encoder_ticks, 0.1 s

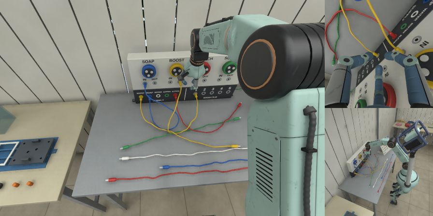R joints -1 27 80 -2 53 -4, 606 5 206, 22 -2 -97, 97 11 22, 30, tips 0 -23 147, 20 11 146, -20 12 147. Torso joints 278. Base. Head -6 49. Camera 49 203 676, 66 -7 -75, -10 -99 0
2038,2357,2955,2030,2646,1997,30,0,-23,147,20,11,146,-20,12,147,278,0,0,2048,1981,2603

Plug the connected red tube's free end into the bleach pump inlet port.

2097,2368,2928,2045,2683,1977,30,0,-23,147,20,11,146,-20,12,147,278,0,0,2048,1981,2603
